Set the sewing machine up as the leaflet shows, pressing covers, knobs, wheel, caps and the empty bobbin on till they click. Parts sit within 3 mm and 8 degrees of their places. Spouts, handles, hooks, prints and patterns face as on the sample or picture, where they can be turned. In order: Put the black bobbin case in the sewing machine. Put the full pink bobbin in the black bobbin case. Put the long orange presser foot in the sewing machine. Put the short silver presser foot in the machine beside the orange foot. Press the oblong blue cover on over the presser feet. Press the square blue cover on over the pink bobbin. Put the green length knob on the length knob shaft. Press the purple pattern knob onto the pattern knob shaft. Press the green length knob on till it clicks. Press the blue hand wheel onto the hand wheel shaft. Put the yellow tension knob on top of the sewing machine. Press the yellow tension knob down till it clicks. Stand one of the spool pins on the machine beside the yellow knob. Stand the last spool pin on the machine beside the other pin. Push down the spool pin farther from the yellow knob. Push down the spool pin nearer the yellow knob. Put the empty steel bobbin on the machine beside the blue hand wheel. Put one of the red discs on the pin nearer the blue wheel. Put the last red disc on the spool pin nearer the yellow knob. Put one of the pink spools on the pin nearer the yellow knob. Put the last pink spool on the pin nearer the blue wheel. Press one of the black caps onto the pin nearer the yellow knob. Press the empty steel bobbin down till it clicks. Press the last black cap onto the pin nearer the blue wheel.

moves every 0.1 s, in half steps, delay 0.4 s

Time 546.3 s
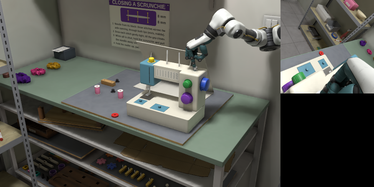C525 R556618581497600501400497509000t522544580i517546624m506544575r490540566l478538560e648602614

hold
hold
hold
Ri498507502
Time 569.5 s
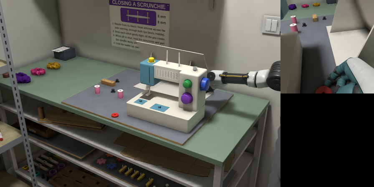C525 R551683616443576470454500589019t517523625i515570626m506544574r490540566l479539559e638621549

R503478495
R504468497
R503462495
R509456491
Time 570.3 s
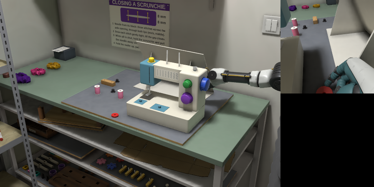C525 R551678615443577470454500589018t515524624i515570625m506544570r490540563l479539557e642622549

R503486495
hold
hold
hold
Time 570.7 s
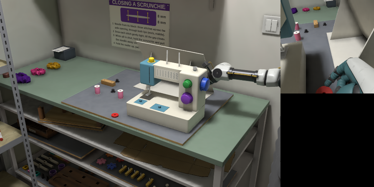C525 R554670613443577470454500589018t516524624i515570625m506544569r490541562l479539556e650622550

hold
hold
hold
hold
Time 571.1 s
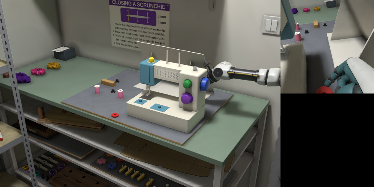C525 R554670613443577470454500589018t516524624i515570625m506544569r490541562l479539556e651622550

hold
hold
hold
R508488497500504496500
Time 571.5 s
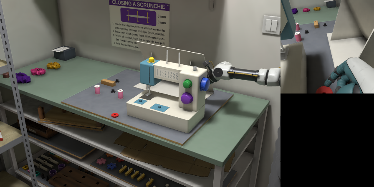C525 R554670613443577470454500589018t516524624i515570625m506544569r490541562l479539556e651622550

R515478496499508493500
R525466494499514488500
R532458488500520487500
R540452486503528484500
R543450483505534485500
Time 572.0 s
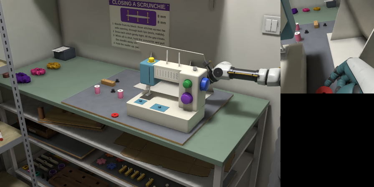C525 R554669613443577470454501589018t516524624i515570625m506544569r490541562l479539556e652622550

R545450484509536486500
R546448482511538490500
R545446479516538494500
R543442478519538498500
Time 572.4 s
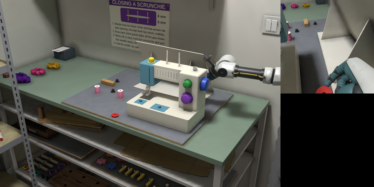C525 R560663612447582477466504594018t516524624i515570625m506544569r490541562l479539556e659622550

R540436477521536503500
R533428476522536506500
R520414476523534508500
R501400478521530512500
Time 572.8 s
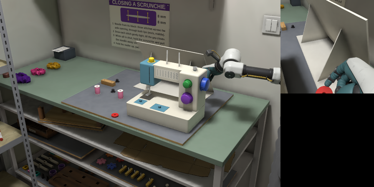C525 R570652609450586499493497600018t516524624i515570625m506544569r490541562l479539556e669623548

R479390484517524515500
R461388488512520517500
R443392493506518516500
R434398495500516515500
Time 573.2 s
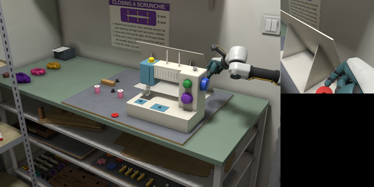C525 R576640606449583520514484598018t516524624i515570625m506544569r490541562l479539556e670624545

R423404490493516514500
R417412483487516514500
R411424469480514510500
R415438460477512507500
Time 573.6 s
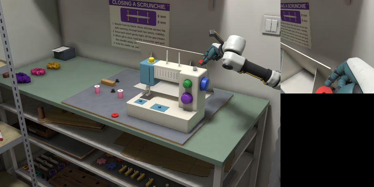C525 R570620605445576535530479593018t516524624i515570625m506544569r490541562l479539556e655629541

R430456456479508501500
R449470463485506500500
R475482477491502500500
hold
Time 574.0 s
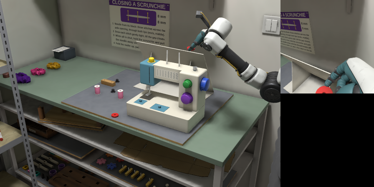C525 R554603603442573535541489591018t516524624i515570625m506544569r490541562l479539556e624626534

R502496496
R502498496500500500500
hold
hold
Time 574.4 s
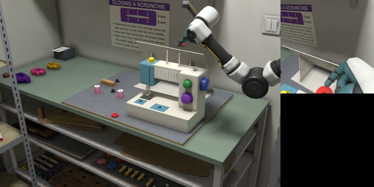C525 R543597596443577529545499589018t516524624i515570625m506544569r490541562l479539556e607618528

hold
hold
R503496499
hold
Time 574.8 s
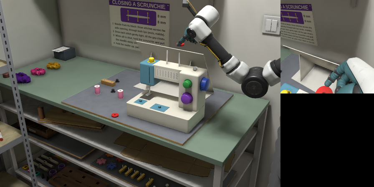C525 R543597596443577529545500589018t516524624i515570625m506544569r490541562l479539556e606618528

hold
hold
hold
hold
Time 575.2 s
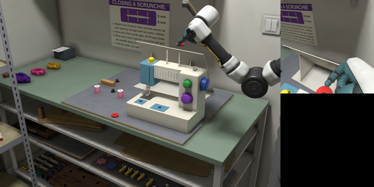C525 R543597596443577529545500589018t516524624i515570625m506544569r490541562l479539556e606618528

hold
hold
hold
hold
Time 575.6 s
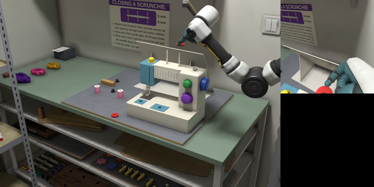C525 R543597596443577529545500589018t516524624i515570625m506544569r490541562l479539556e606618528

hold
hold
hold
hold
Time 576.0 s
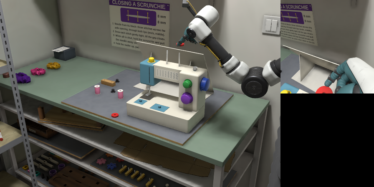C525 R543597596443577529545500589018t516524624i515570625m506544569r490541562l479539556e606618528

hold
R502500496
R500518496i501494499
R498536495502502501500m500500499r500500499l500501499
R496542494
R499534493
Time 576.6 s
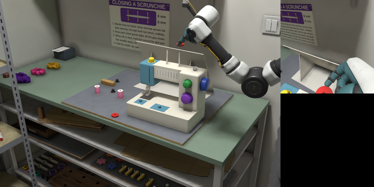C525 R543597596443577529545500589018t516524624i515570625m506544569r490541562l479539556e606618528

R500524496
R502516496
R501510498
R501508498
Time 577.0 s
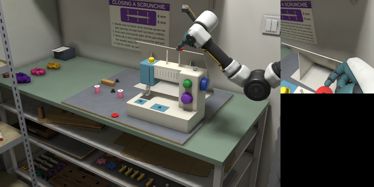C525 R543603596443576530546499589018t516524624i515570625m506544569r490541561l478540555e609621526

Rt496505499
hold
hold
Rt495506499i500494499
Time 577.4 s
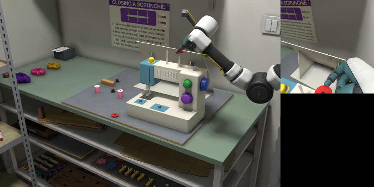C525 R543606595442576530546499589018t519524624i515570625m506544568r490541561l478540555e611623525

Rm500500499r500501499
hold
Rl501500499
hold
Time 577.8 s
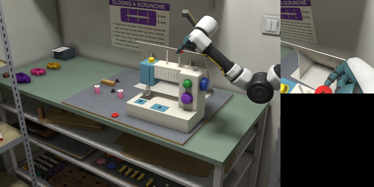C525 R543606595442576530546499589018t519524624i515570625m506544568r490541561l478540555e611623526

hold
hold
R499496497
R502486496
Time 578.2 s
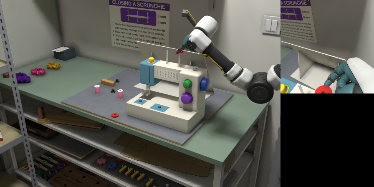C525 R543606595442576530546499589018t518524624i515570625m506544568r490542560l478540555e611623526

R512480493
R524480487
R536482484
R540486481t501505499
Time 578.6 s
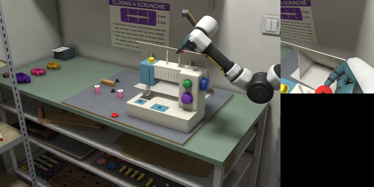C525 R543606595442576530546499589018t518524624i515570625m506544567r490542560l479540554e611622526

R528490487
hold
hold
hold
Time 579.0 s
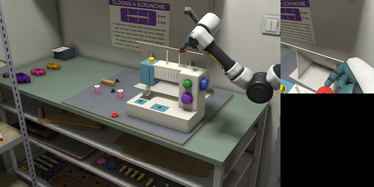C525 R546603594443576530546499589018t514524624i515570625m506544567r490542560l479540554e611623526

hold
hold
hold
Rt502506499i501495499m500500501l500500501
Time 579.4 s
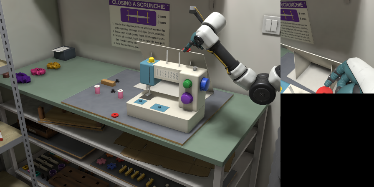C525 R550603592443576530546499589018t514523624i515570625m506544567r490542560l479540554e613624526

hold
hold
hold
hold
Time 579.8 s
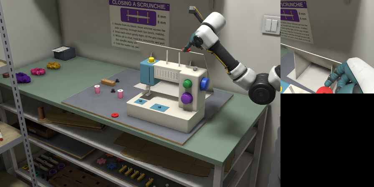C525 R550603593443576530546499589018t514523624i515570625m506544567r490542560l479540554e613624526

hold
hold
hold
hold
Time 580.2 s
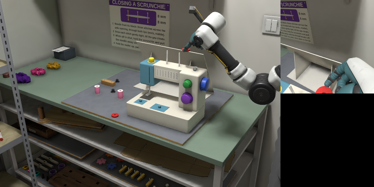C525 R550603593443576530546499589018t516523624i515570625m506544568r490542560l479540555e613624526

hold
hold
hold
R502496496
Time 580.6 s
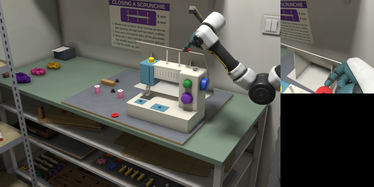C525 R550602593443576530546499589018t516523624i515570625m506544568r490542560l479540555e613624526

hold
hold
hold
hold
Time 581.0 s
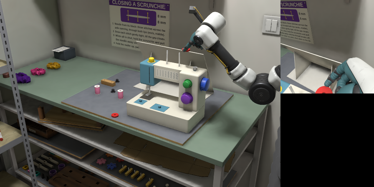C525 R550603593443576530546499589018t516523624i515570625m506544568r490542560l479540555e613624526

hold
hold
hold
hold
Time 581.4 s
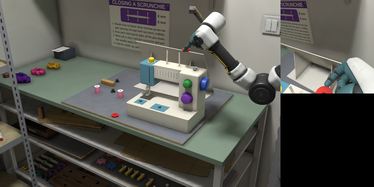C525 R550602592443576530546499589018t516523624i515570625m506544568r490542560l479540555e613624526

hold
hold
hold
hold
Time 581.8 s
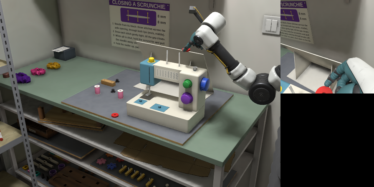C525 R550603592443576530546499589018t516523624i515570625m506544568r490542560l479540555e613624526

hold
hold
hold
hold
hold
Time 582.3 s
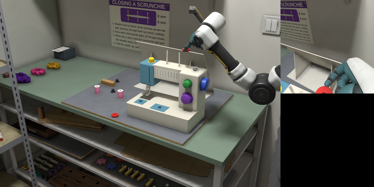C525 R550602592443576530546499589018t516523624i515570625m506544568r490542560l479540555e613624526

hold
hold
hold
R487498500
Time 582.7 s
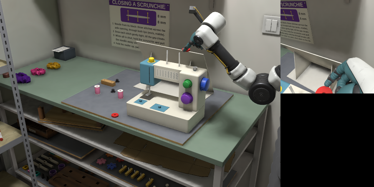C525 R550602592443576530546499589018t516523624i515570625m506544568r490542560l479540555e613624526

R472500503
R463504505499500502500
R464506505
R477510502
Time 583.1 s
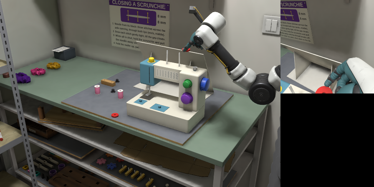C525 R550602592443576530546499589018t516523624i515570625m506544568r490542560l479540555e613624526

R491512500
R502514496
R502512496
hold
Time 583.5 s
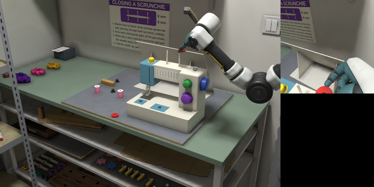C525 R544604594442576530546500589018t516523624i515570625m506544568r490542560l479540555e610622525

hold
hold
hold
hold
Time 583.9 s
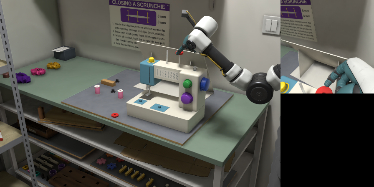C525 R543607594442576530546500589018t516523624i515570625m506544568r490542560l479540555e610623524

hold
hold
hold
R504510502
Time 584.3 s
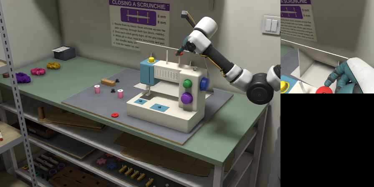C525 R542607594442576530546500589018t516523624i515570625m506544568r490542560l479540555e610623524

R505524504
R505540504
R504544502
R503546499
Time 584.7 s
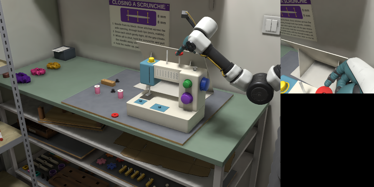C525 R542607594442576530546500589018t516523624i515570625m506544568r490542560l479540555e611623524

R501544498
R501534498
R502524496t501505499i500496499
R502510496t500502500i500499500
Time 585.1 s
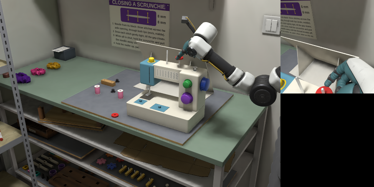C525 R543614595442576529546500589018t516523624i515570625m506544568r490542560l479540555e614625524

Rt500499500i500501500
R501500498500498500500t499497500i500503500
Rt500495500i500505500
Rt499493500i500508500m500500503r500500502l500500502
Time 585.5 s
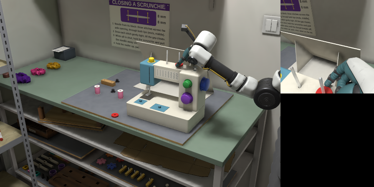C525 R543622595442576530546500589018t516523624i515570625m506544568r490542560l479540555e618628522

Rt499493500i500509500m500500504r500498503l500499503
Rt498494499m500500504r500499504
Rm500500503r500499503l500499503
Rt497496500i500499500
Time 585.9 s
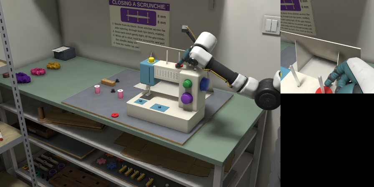C525 R543622595442576529545500589021t517521624i515571625m506544568r490542560l479540555e618628523

Ri500498500r500500502
Rt496498500m500500501
Rt496498500i500498500
Rt496499500
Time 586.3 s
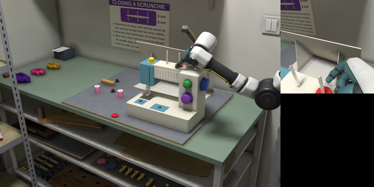C525 R543622595442576529545500589031t517516624i515580625m506543573r491541564l478539558e618628523

Rt496499500
R502498496t495499500
hold
Rt495500500
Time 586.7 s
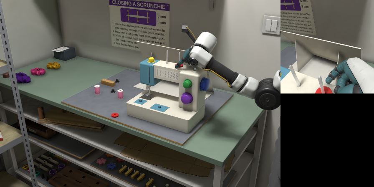C525 R543622595442576529545500589031t516515624i515578625m506543574r491540566l478539560e618628523

hold
hold
Rt495501500
hold
